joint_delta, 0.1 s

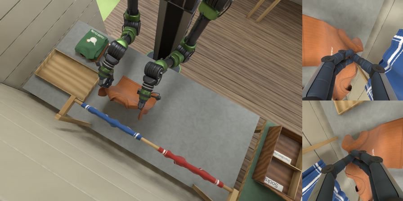R joints -19 13 114 -26 -70 -152, 627 -99 280, 39 0 -92, -90 21 -39, 0, tips 0 -6 145, 12 5 147, -12 4 146. L joints -13 11 117 -21 -68 -156, 627 143 281, 40 0 -92, 90 21 39, 0, tips 0 6 144, 12 -6 146, -12 -5 146. Torso joints 716. Base. Camera 781 250 1157, -23 -8 -97, -50 86 5

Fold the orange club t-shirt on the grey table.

R500531529498492469500t500525485i500480489m500481490 L504531531512490468500t500477487i500518491m500519490 B500500500
